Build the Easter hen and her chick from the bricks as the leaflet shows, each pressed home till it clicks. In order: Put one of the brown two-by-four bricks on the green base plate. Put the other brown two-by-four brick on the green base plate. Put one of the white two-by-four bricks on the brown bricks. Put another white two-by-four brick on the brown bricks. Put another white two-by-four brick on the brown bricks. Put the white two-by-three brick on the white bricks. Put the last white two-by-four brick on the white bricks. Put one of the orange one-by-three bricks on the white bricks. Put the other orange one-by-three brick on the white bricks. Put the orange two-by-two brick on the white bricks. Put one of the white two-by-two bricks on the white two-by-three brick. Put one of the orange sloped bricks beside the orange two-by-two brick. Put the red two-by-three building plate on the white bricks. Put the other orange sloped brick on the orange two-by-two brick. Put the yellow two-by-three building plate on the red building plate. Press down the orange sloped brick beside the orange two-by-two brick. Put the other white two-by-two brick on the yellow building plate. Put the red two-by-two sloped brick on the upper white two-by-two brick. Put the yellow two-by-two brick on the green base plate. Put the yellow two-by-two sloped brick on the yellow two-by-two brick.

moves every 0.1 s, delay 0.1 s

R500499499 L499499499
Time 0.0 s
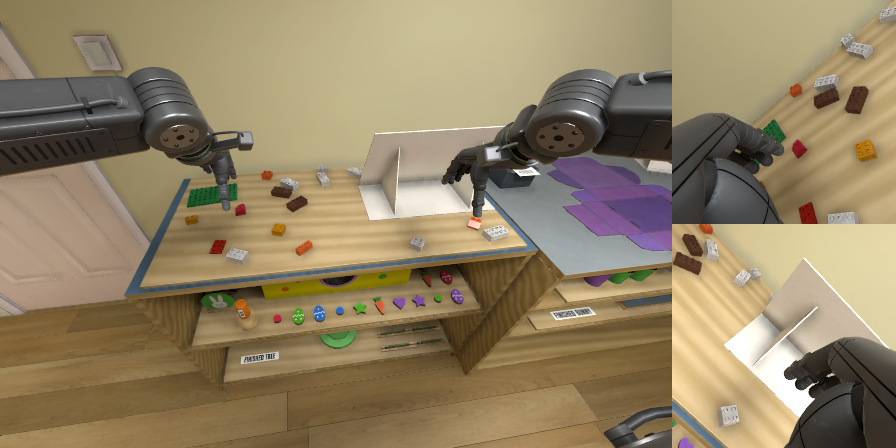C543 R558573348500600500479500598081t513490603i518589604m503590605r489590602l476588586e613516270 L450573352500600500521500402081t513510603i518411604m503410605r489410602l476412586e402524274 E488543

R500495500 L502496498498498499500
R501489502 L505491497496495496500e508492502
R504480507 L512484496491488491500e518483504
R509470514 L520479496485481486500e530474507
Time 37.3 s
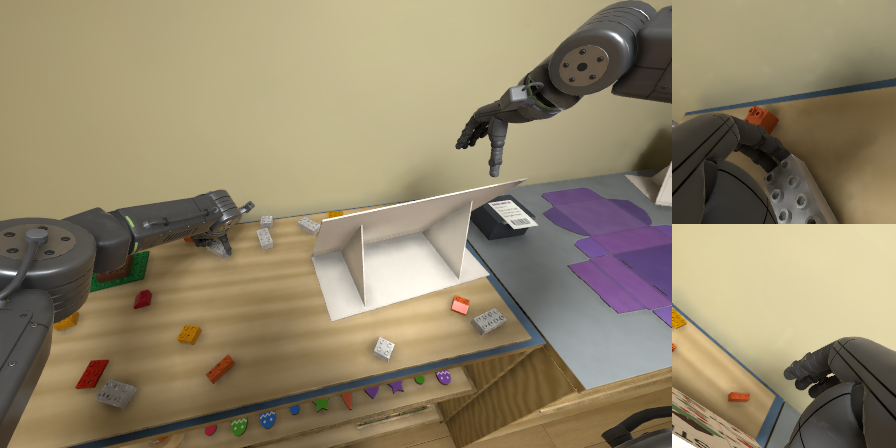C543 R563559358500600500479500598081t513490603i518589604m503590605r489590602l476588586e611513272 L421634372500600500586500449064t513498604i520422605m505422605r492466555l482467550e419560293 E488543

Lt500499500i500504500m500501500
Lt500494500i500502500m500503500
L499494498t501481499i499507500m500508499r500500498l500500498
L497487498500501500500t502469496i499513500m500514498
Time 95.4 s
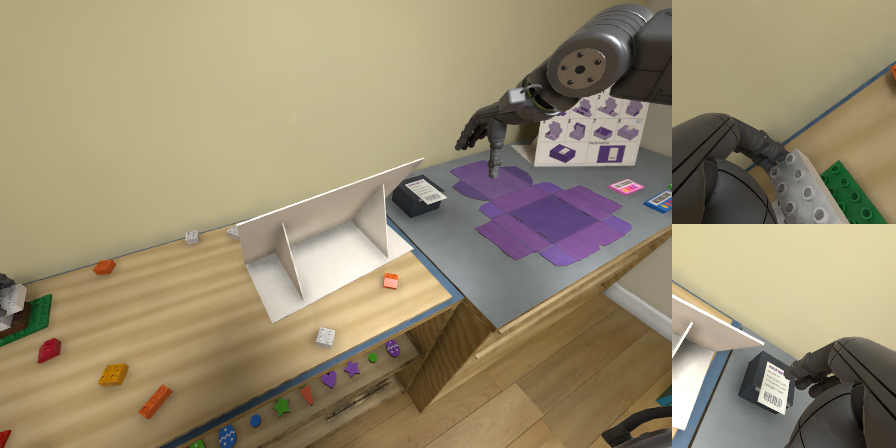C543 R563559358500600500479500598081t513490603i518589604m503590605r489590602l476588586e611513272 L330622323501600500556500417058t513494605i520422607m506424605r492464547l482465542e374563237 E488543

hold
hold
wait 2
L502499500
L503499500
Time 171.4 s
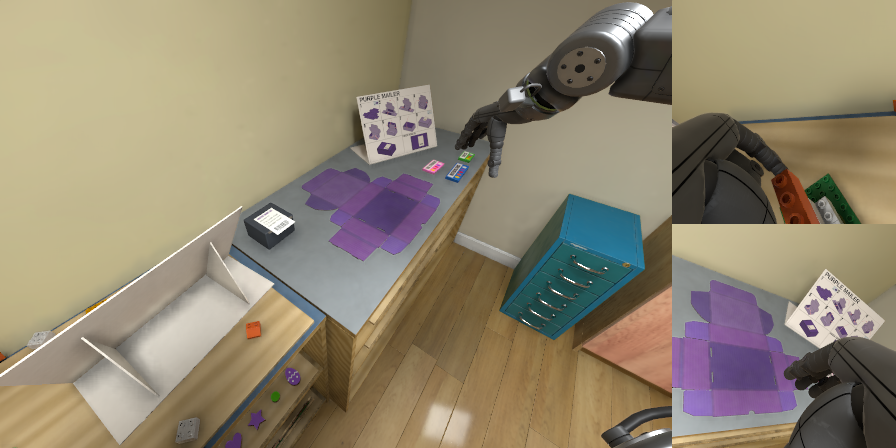C543 R563559358500600500479500598081t513490603i518589604m503590605r489590602l476588586e611514273 L341618263498599513599501511028t513489604i513434605m505462553r491464547l482465543e381554188 E488543

R501524499e500523500 L501523500e500522501
R501531499e501529500 L500531499e499527501
R501533498e501530500 L500533499e499529501
R501531499e500529500 L501531499e500529501
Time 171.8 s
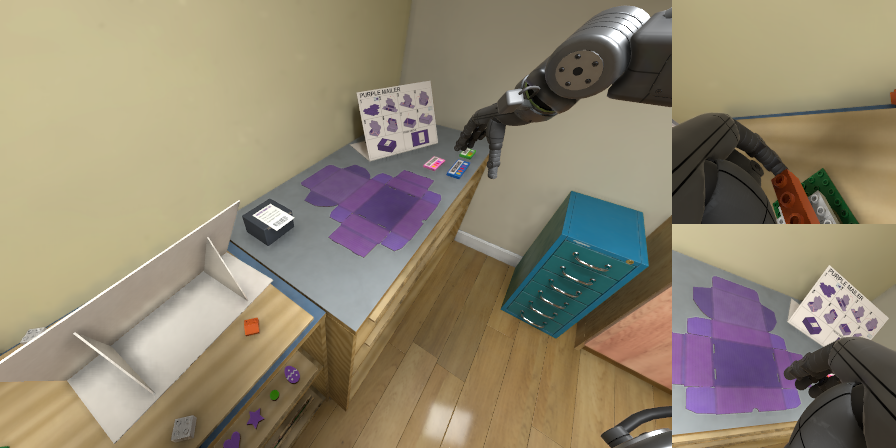C543 R563560358500600500479500598081t513490603i518589604m503590605r489590602l476588586e611515273 L341618263498599513599501511028t513489604i513434605m505462553r491464547l482465543e381555188 E488543

R501530499e500529501 L501530499e500529501
R501527499e500528500 L501527499e500528500
R501521499e499526500 L501521499e501528498
Re499517500
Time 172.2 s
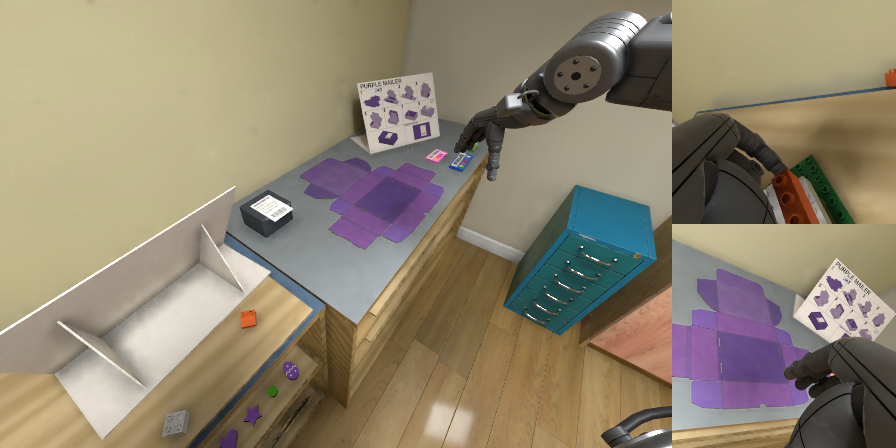C543 R563561358500600500479500598081t513490603i518589604m503590605r489590602l476588586e611515273 L341619263498599513599501511028t513489604i513434605m505462553r491464547l482465543e381555188 E488543

hold
hold
hold
L500507498
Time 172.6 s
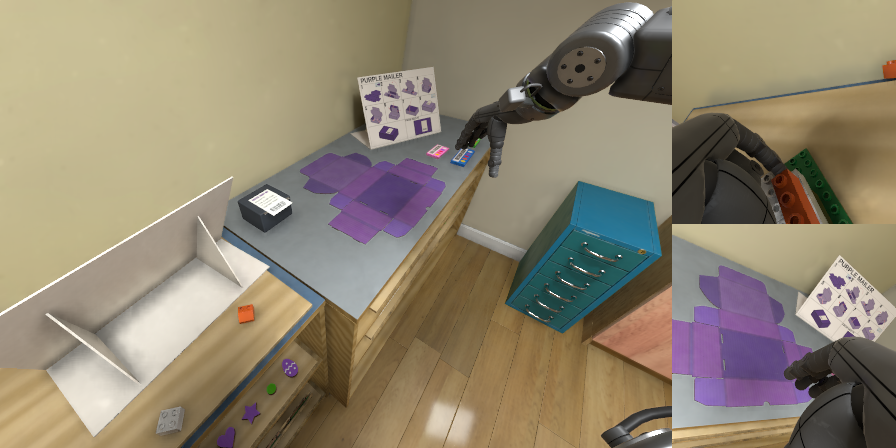C543 R563559358500600500479500598081t513490603i518589604m503590605r489590602l476588586e611514273 L341618263498599513599501511028t513489604i513434605m505462553r491464547l482465543e381554188 E488543

R500500499 L500513498499500500500
L501516497
L501514496
L501511496
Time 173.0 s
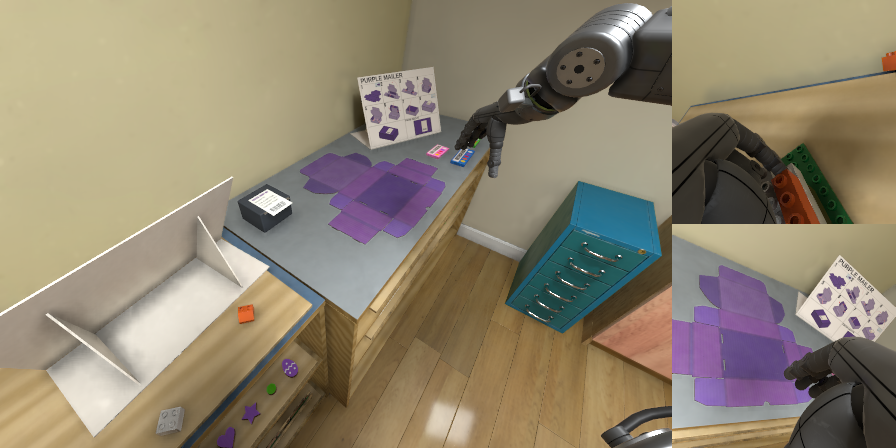C543 R563559358500600500479500598081t513490603i518589604m503590605r489590602l476588586e611514273 L341622263498599512599501511028t513489604i513434605m505462553r491464547l482465543e380554189 E488543

L501507497
L501504498
hold
hold
